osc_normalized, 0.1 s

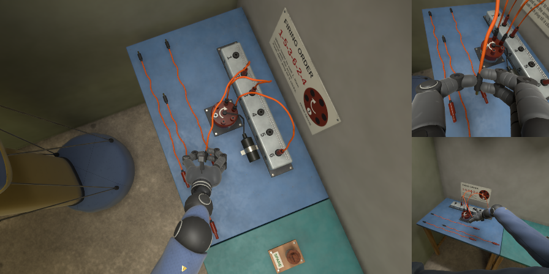R 710 -371 183, 39 52 -76, 84 -53 7, 5, tips 0 -18 158, 15 9 160, -15 11 161. Base. Camera 651 -466 1121, 9 15 -98, 88 -48 0

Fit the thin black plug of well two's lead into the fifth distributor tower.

[0.079, 0.012, 0.042, 0.090, -0.058, -0.007, 1.00, 0.000, 0.000, 0.000, 0.000, 0.000, 0.000, 0.000, 0.000, 0.000, 0.000, 0.000, 0.000]
